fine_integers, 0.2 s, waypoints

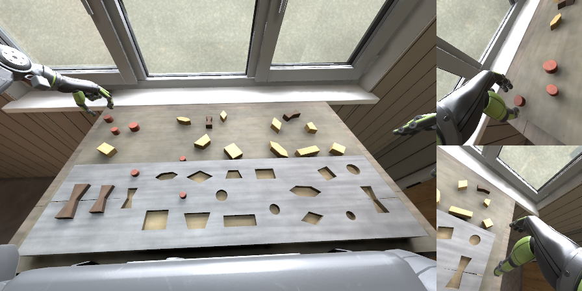R 279 -470 161, 1 0 -100, 99 -16 1, 96, tips 15 -12 123, 21 106 124, 4 106 125, -13 107 122, -28 104 102. L 578 433 74, 0 0 -100, -77 64 0, 47, tips 15 -16 124, 24 -78 125, 7 -78 125, -10 -40 66, -21 -39 59. Base. Head -2 51. Camera 96 -3 426, 63 -3 -78, -4 -100 0
27886,-46957,16058,23923,20300,133,9600,1495,-1202,12307,2111,10565,12424,395,10633,12532,-1254,10668,12163,-2814,10436,10223,57842,43282,7407,-13256,28478,64,4694,1452,-1615,12431,2393,-7805,12501,657,-7814,12508,-978,-4023,6578,-2134,-3882,5944,0,0,0,-405,8931

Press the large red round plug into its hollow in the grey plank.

27896,-46955,16060,23912,20294,154,9600,1492,-1200,12307,2113,10562,12425,393,10631,12533,-1256,10666,12164,-2815,10434,10224,57843,43318,7306,-13277,28435,41,4710,1459,-1624,12433,2416,-7872,12517,659,-7795,12503,-984,-4021,6584,-2141,-3887,5986,1,1,0,-406,8931
